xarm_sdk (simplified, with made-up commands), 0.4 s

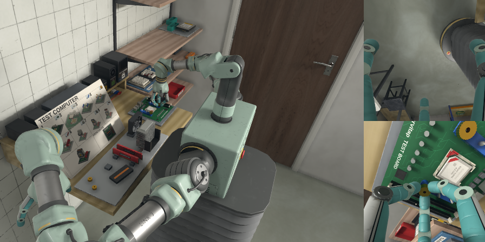R 475 -536 49, 0 0 -100, 100 -3 0, 14, tips 0 -15 145, 13 7 145, -12 8 146. L 329 427 307, -1 0 -100, 30 -95 0, 142, tips 0 82 147, 71 -41 147, -71 -41 147. Base. Camera -89 765 1011, 24 -76 -60, -92 -38 12
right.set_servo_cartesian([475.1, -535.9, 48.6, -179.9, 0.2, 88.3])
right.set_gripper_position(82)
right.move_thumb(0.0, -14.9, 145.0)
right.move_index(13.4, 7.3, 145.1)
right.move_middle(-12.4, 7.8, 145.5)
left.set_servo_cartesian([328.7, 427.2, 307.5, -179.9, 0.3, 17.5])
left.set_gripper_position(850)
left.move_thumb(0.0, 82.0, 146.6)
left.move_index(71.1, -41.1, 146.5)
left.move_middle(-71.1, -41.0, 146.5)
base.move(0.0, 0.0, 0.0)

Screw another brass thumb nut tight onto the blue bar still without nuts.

right.set_servo_cartesian([475.1, -535.1, 48.3, -179.9, 0.2, 91.5])
right.set_gripper_position(1)
right.move_thumb(0.0, -13.9, 145.0)
right.move_index(12.4, 7.3, 145.1)
right.move_middle(-11.4, 7.8, 145.5)
left.set_servo_cartesian([328.7, 427.3, 307.4, -180.0, 0.3, 17.5])
base.move(0.2, 0.1, 0.0)
